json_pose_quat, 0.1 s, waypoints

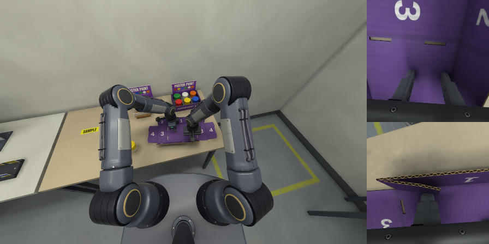R 442 -67 20, 1 0 -100, -5 100 0, 0. L 525 48 16, 1 -13 -99, 100 4 0, 43. Base. Head -1 55. Camera 43 -1 786, 57 -1 -82, -2 -100 0
{"right": {"position": [0.442, -0.067, 0.020], "rotation": [0.003, -0.026, 1.000, 0.001], "gripper": 0.000}, "left": {"position": [0.525, 0.048, 0.016], "rotation": [0.049, 0.691, 0.719, -0.046], "gripper": 0.043}, "base": [0.000, 0.000, 0.000], "head": [-0.025, 0.962]}

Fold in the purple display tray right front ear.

{"right": {"position": [0.442, -0.066, 0.020], "rotation": [0.003, -0.024, 1.000, 0.002]}, "left": {"position": [0.523, 0.048, 0.004], "rotation": [0.048, 0.694, 0.716, -0.049], "gripper": 0.044}, "head": [-0.029, 0.963]}
